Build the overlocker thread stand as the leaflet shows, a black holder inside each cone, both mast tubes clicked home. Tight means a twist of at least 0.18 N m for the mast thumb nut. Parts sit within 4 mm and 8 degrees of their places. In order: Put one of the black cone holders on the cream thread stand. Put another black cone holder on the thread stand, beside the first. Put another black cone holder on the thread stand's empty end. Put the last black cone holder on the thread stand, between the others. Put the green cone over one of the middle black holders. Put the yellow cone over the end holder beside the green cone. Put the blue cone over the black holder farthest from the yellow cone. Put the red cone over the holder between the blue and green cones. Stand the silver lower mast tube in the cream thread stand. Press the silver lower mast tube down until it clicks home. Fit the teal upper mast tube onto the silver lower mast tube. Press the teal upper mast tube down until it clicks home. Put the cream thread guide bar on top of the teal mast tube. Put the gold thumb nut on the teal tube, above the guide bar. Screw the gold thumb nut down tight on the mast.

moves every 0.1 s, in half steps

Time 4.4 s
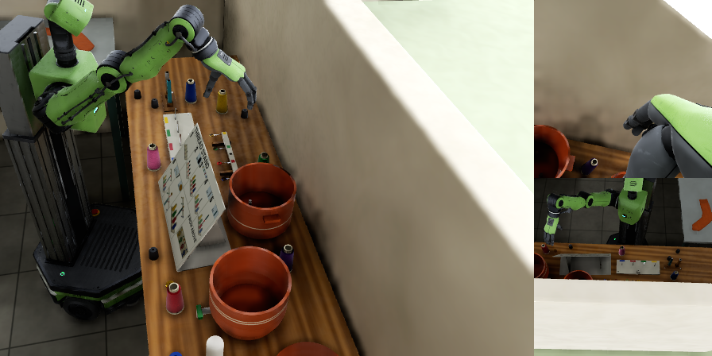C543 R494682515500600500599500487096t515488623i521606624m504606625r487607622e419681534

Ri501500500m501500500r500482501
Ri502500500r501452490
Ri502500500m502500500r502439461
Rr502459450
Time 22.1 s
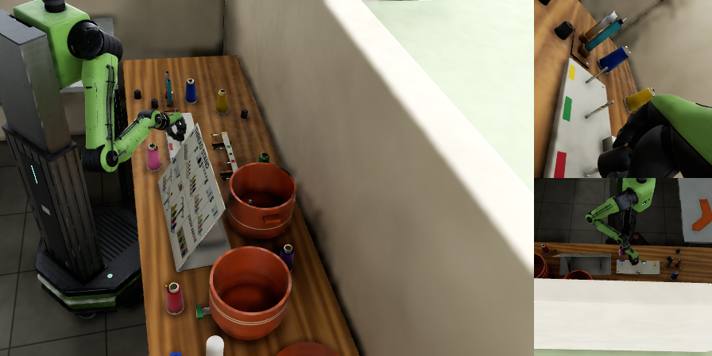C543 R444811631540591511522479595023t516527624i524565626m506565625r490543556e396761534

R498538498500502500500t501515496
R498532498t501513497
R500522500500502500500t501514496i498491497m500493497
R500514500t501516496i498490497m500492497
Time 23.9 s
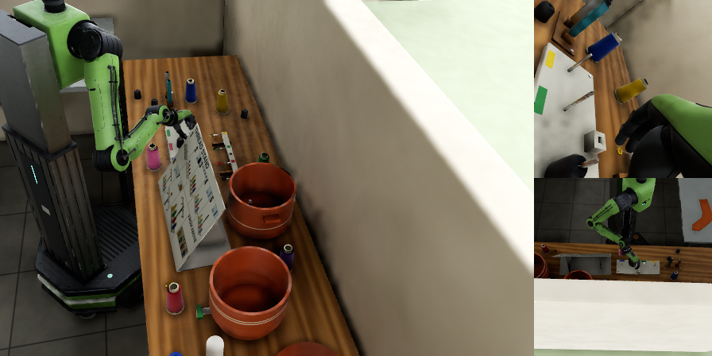C543 R455808634542591505529481594042t515518624i524576626m506576626r490542560e405765540

R589510548499516494500t500499500r500499505
R587512550499514494500r500499504
R586512554499514496500
R583510557500512498500
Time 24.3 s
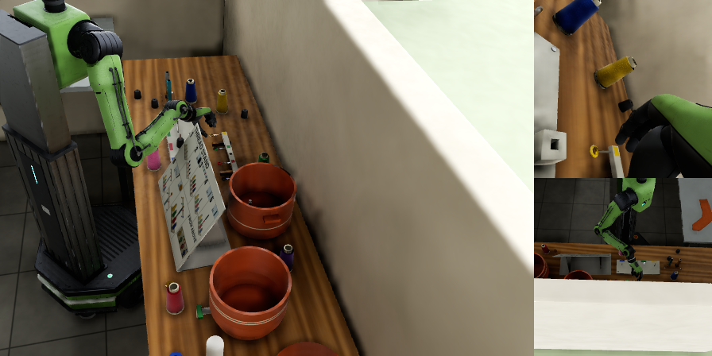C543 R474811645545589499539481590044t515518624i524576626m506576626r490540566e412773557

R580508562502510498500
R575504567502510500500
R568502573502508502500
R562500576502506502500
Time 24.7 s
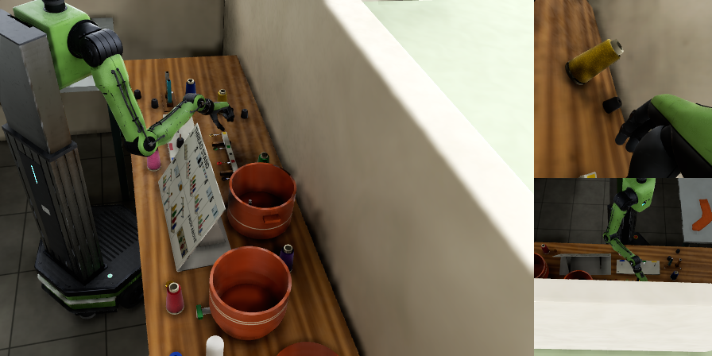C543 R490813660545589497546481587044t515518624i524576626m506576626r490540566e419777578

R557496579
R550492585502500502500
R541490589502498502500
R534492589502498502500
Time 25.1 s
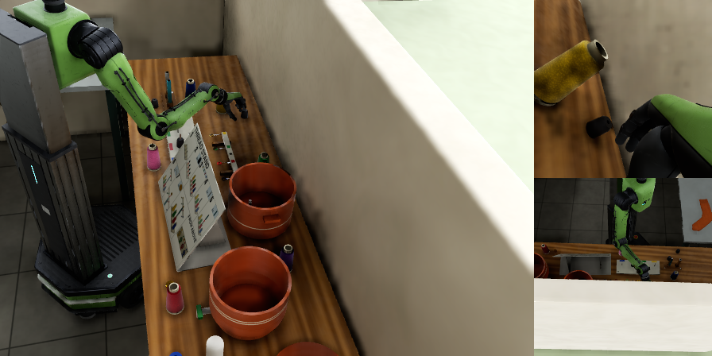C543 R502812678543590497547480586044t515518624i524576626m506576626r490540566e426775600

R526500588504496501500
R518510580504494501500
R509508547
R502502516
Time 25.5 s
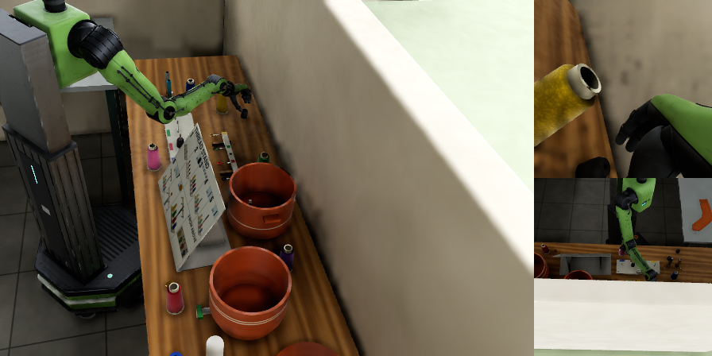C543 R506813694542591501544479587044t515518624i524576626m506576626r490540566e430769616

hold
hold
R500518500500500500500
R504536499
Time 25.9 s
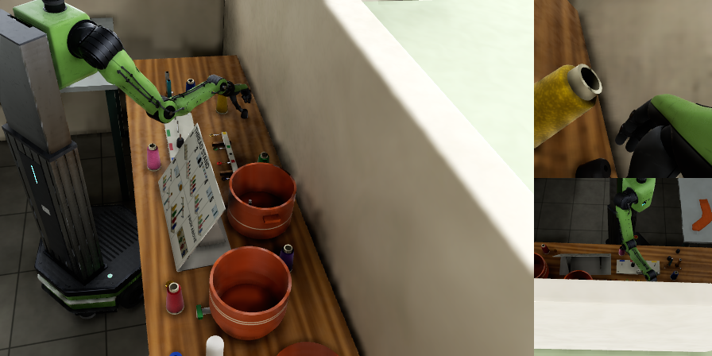C543 R506814694542591501544479587044t515518624i524576626m506576626r490540566e430769616

R503540497
R503534497t500504500i500495499m500495499
R502528500500498500500t500505500i500494499
R500522500i500495500m500495500
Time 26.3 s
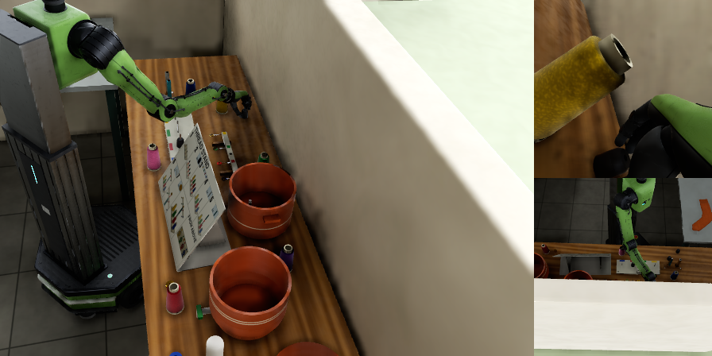C543 R507822694542591501543479588037t515520624i524572625m506572625r490540566e431768618

R498514500t500504500i500496500m500496500
Rt500504500i500496500m500496500
Rt500504500i500496500m500495500
Rt500504500i500496500m500496500
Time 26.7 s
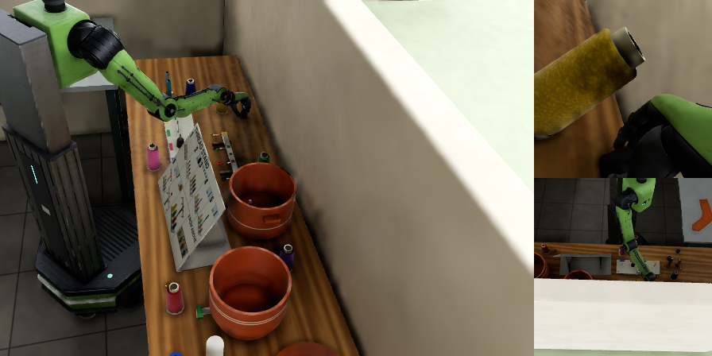C543 R507823694542591501543479588027t515525624i524567625m506567625r490540566e431768618

Rt500499500i500496500m500495500
Rt500501500i499500500m500499500
Rt501509498i499498499m500497499r500500499
R500494500t501516496i499496499m500495498r500500497e500494498
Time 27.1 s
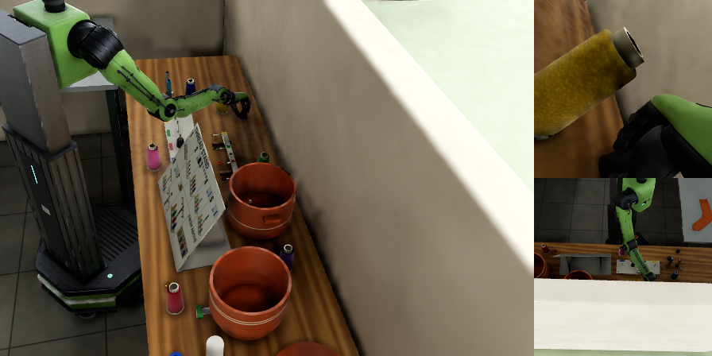C543 R507823694542591501543479588026t515525624i523566625m506566626r490540566e431768618

R500482500t501518495i499493498m500493497e500482498
R500468500i499492498m500492497r500500497e500468500
R500458500i499491498m500491497r500500497e500460498
R500448500e499460496
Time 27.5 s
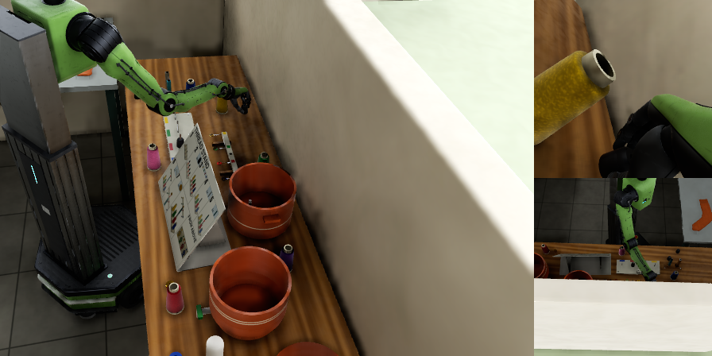C543 R507817694542591501543479588023t515527624i524565625m506565625r490540562e431762618

R500450498500500500500t501517496r500500497e499462496
R500456498e500460498
R502458500r500501497e500458500
R500458502e500458502
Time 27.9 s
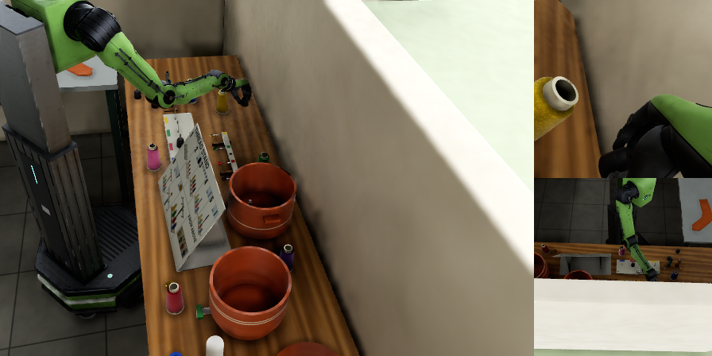C543 R507805694542591501543479588023t515527624i524565625m506565625r490541558e431753617

R500458500e500458500
R500458500r500501499e500458500
R500460500e500458500
R500460500e500458500
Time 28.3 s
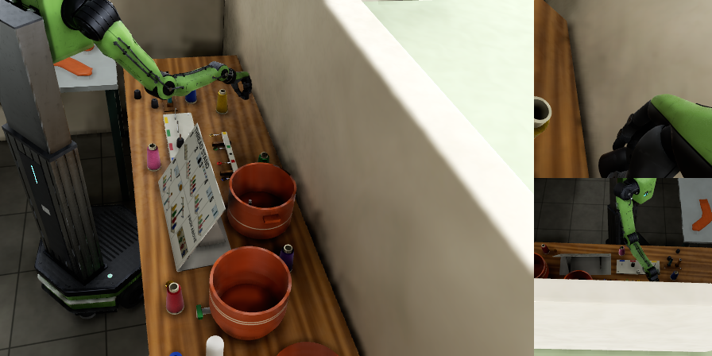C543 R507796694542591501543479588023t515527624i524565625m506565625r490542556e431744617

R500458500e500458500
R500460500e500458500
R500460500e500458500
R500460500e500458500
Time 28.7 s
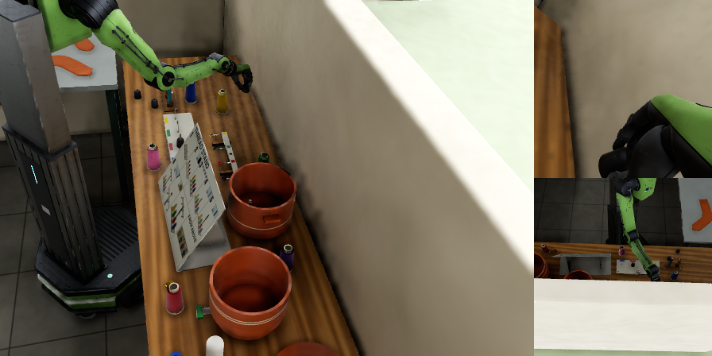C543 R507787694542591501543479588023t515527624i524565625m506565625r490542556e431735617

R500468500e500458502
R500480500e501468504
hold
hold
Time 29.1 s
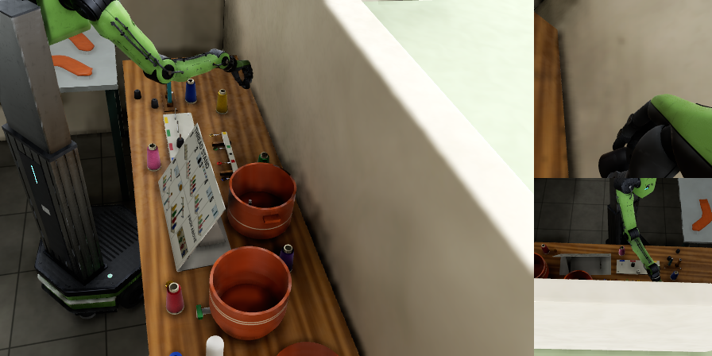C543 R507783694542591501543479588023t515527624i524565625m506565625r490542556e431728618

hold
hold
R497500495
R480508466502502500500
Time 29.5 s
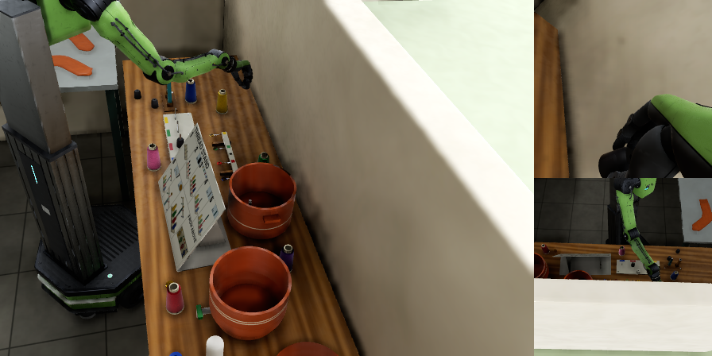C543 R506784693542591501543479588023t515527624i524565625m506565625r490542556e430729617

R463516435506504501500
R450524415506506501500
R449528411506504501500
R447530411
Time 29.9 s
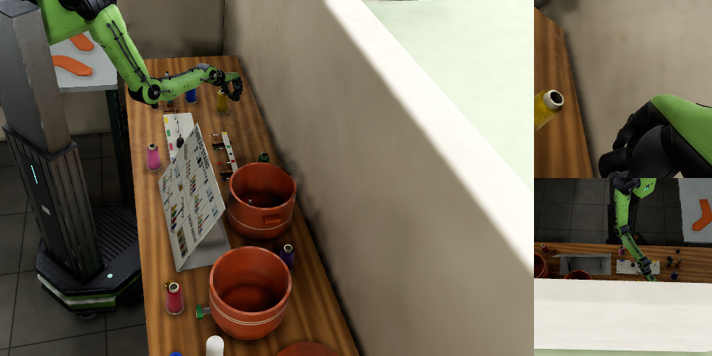C543 R495789675542591504546475585023t515527624i524565625m506565625r490542556e421737598

R445526412504498499500
R443522412
R441520411502496500500
R441516411502492498500
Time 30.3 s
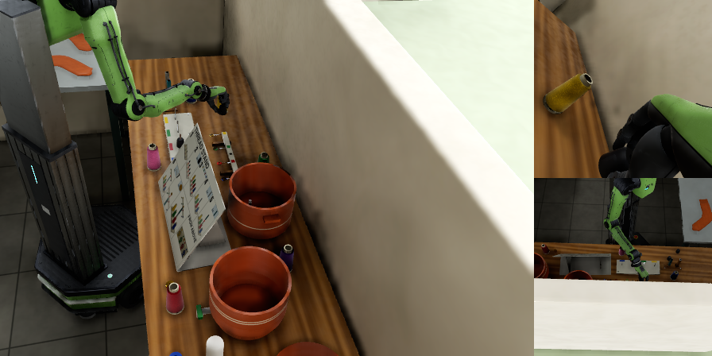C543 R483794655542590507543473586023t515527624i524565625m506565625r490542556e412739576

R439514413500490498500
R437512414500490498500
R437508414498488498500t502517495m499492497r500501499
R437508414498486498500
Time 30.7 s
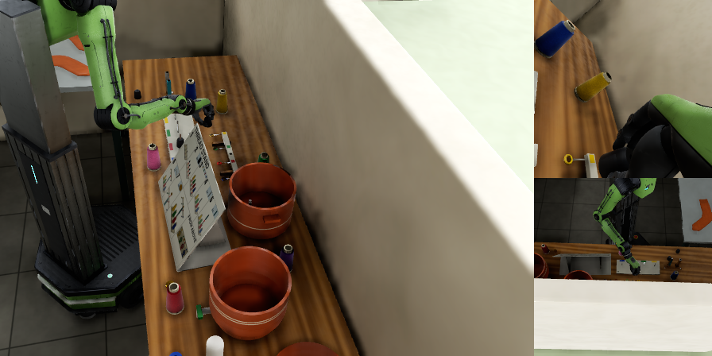C543 R469796636543590510535473590023t515527624i524565625m506565625r490543556e405734554

R435508414496484501500
R437508412496482501500
R439510411494480499500
R443518412494482499500
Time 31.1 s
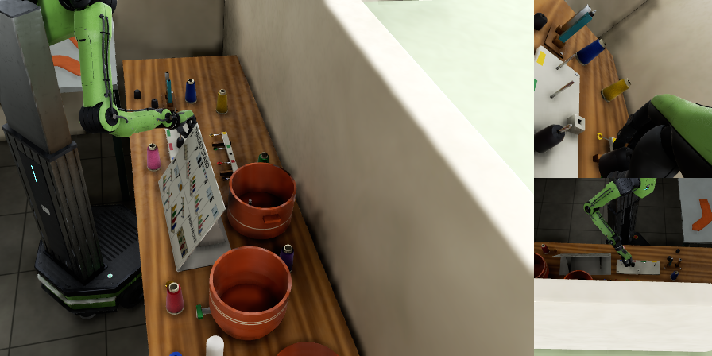C543 R455798617541590513522476595023t515527624i524565625m505565625r490543555e401722536

R451522421494484501500
R470514449
R490504482498496500500
R500500500
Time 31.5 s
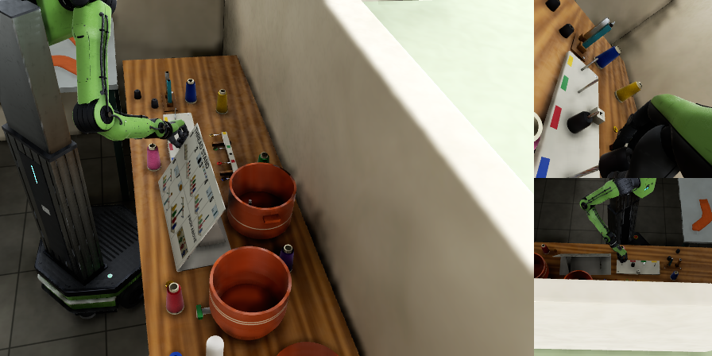C543 R449801608540591514516478596023t515527624i524565625m505565625r490543555e399716529

hold
hold
R499506504498504502500
R497512507499508504500
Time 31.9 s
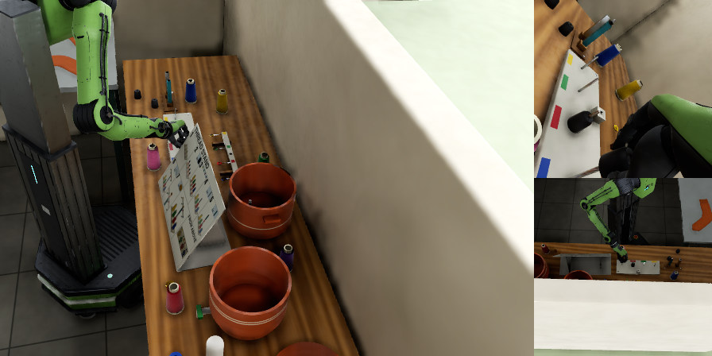C543 R449802609540591512518479596023t515527624i524565625m505565625r490543555e399717530

R497518507498508502500
R499524504498506500500
R500532502500506500500
R500538500500506500500
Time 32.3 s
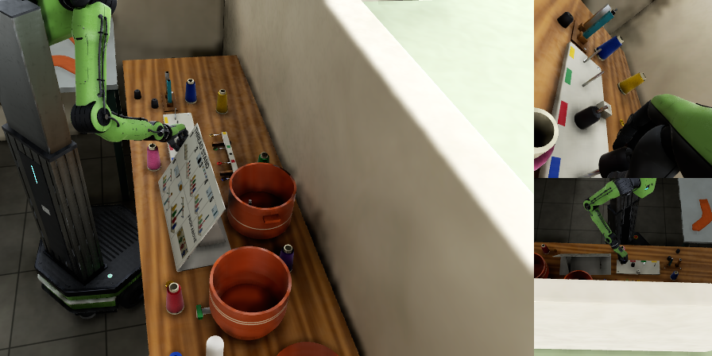C543 R449808610539591510523480595023t515527624i524565625m505565625r490543555e395721534

R500542500500506500500
R498544500500506500500
R498538500500504500500
R498530500500504500500
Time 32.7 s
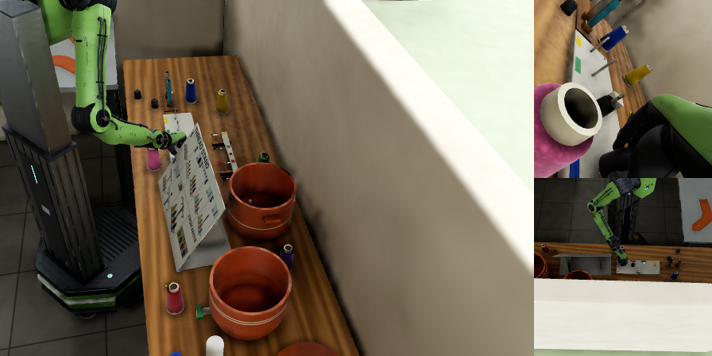C543 R449817610540591508527480594023t515527624i524565625m505565625r490543555e393726540

R498522500
R500514500500502500500
R500508500
hold
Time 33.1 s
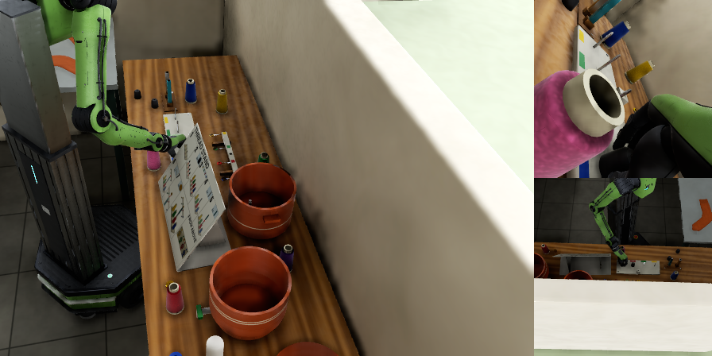C543 R449819610540591508528480594023t515527624i524565625m505565625r490543555e392728543

hold
Rt502512497i499493498m500494498
R500502500t500504499i500498499m500498499
Rt500499500i500501500m500501500
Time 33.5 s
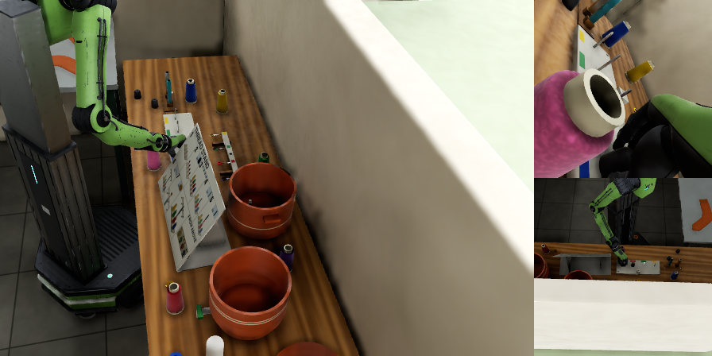C543 R449820610540591508528480594024t514526624i524566625m505566626r490543555e392728543

R500496500
R500474500500498500500t500499500i500502500m500501500
R502452500500496502500t500498500i500503500m500503500
R508438498502496502500t500492500i500508500m500509500r500499502
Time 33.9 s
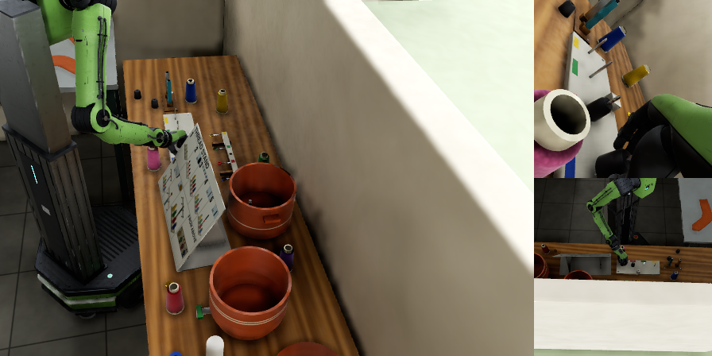C543 R450812610539592509527480594030t514524624i524569625m505569626r490543556e393725539

R516434500503496503500t501492500i500509500m500509500r500498506
R531444509501502506500i500506500m501506500r500497507
R539458520499508506500r500498506
R528476516499506504500r500499504
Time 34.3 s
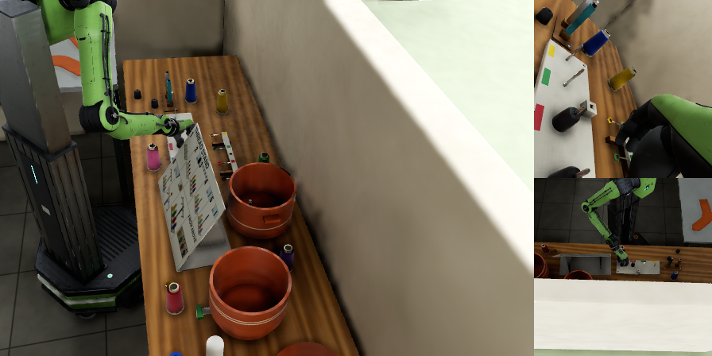C543 R455802611535593509529480594044t515517624i524576625m506576626r490540563e402719533

Rr500500503
hold
hold
R500500500500500500500
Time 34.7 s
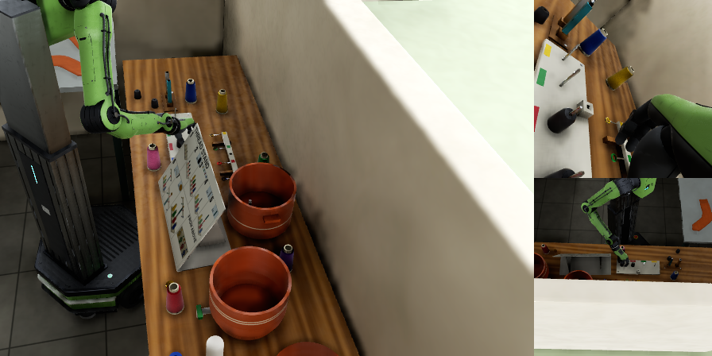C543 R456801612535593508530481593045t515517624i524576625m506576626r490540566e403719533

B500500501
B500500506
B500500515
B500500526
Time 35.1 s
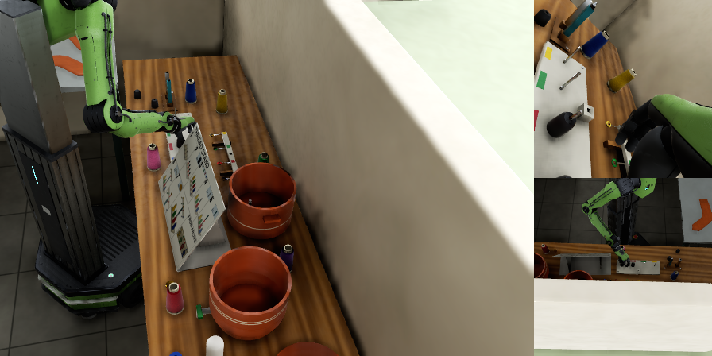C543 R456801614535593509528481594045t515517624i524576625m506576626r490540566e404719534

R500500502 B500500537
B500500546
B500500554
R498500502 B500500562
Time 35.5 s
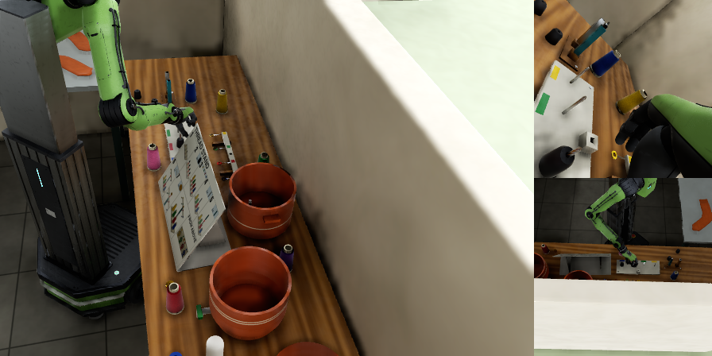C543 R454801629533593513515481597045t515517624i524576625m506576626r490540566e413719542

B500500568
B500500572
B500500576
B500500578
